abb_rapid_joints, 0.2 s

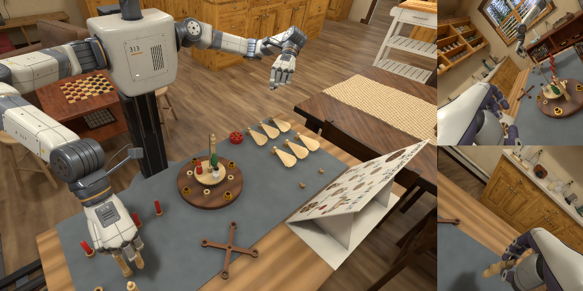R joints 110 47 -120 74 89 -46 31, 708 -348 212, 0 0 -100, 100 0 0, 10, tips 15 32 124, 24 58 125, 6 58 125, -10 42 56, -22 41 51. L joints 36 65 -13 102 113 -71 -40, 517 295 290, 19 -36 -91, -43 81 -41, 18, tips 17 -24 107, 17 -70 108, 7 -44 74, -10 -40 66, -21 -39 59. Torso joints 709. Base. Camera 1019 -356 746, -57 46 -68, 61 79 2
T_ROB_R: MoveAbsJ [109.6,47.1,-120.2,74.0,89.0,-45.8,31.0], vmax, fine, tool0;
T_ROB_R: g_MoveTo 10.2;
T_ROB_R: Set_thumb [15.1,32.5,123.8];
T_ROB_R: Set_index [23.7,57.5,125.2];
T_ROB_R: Set_middle [5.9,57.8,124.8];
T_ROB_R: Set_ring [-9.7,42.5,55.9];
T_ROB_R: Set_little [-22.0,41.5,50.9];
T_ROB_L: MoveAbsJ [35.7,64.8,-12.7,102.4,112.8,-70.5,-39.5], vmax, fine, tool0;
T_ROB_L: g_MoveTo 17.8;
T_ROB_L: Set_thumb [16.7,-24.0,106.6];
T_ROB_L: Set_index [17.1,-69.6,107.7];
T_ROB_L: Set_middle [6.6,-43.9,73.7];
T_ROB_L: Set_ring [-10.1,-40.0,65.8];
T_ROB_L: Set_little [-21.3,-39.3,59.4];
Set_torso [708.6];
Set_base [0.0,0.0,0.0];

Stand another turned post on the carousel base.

T_ROB_R: MoveAbsJ [112.3,45.8,-122.3,82.7,83.2,-46.7,42.9], vmax, fine, tool0;
T_ROB_R: g_MoveTo 0.0;
T_ROB_R: Set_thumb [16.2,42.4,120.8];
T_ROB_R: Set_index [22.6,52.4,123.4];
T_ROB_R: Set_middle [5.5,54.0,123.5];
T_ROB_R: Set_ring [-9.8,42.7,55.7];
T_ROB_R: Set_little [-21.5,40.9,51.3];
T_ROB_L: MoveAbsJ [35.6,64.7,-12.7,102.4,112.8,-70.5,-39.6], vmax, fine, tool0;
T_ROB_L: g_MoveTo 18.0;
T_ROB_L: Set_thumb [16.7,-23.9,106.7];
T_ROB_L: Set_index [16.2,-69.9,107.1];
T_ROB_L: Set_middle [6.6,-43.8,73.0];
T_ROB_L: Set_ring [-10.2,-40.0,65.5];
T_ROB_L: Set_little [-21.0,-39.4,59.4];
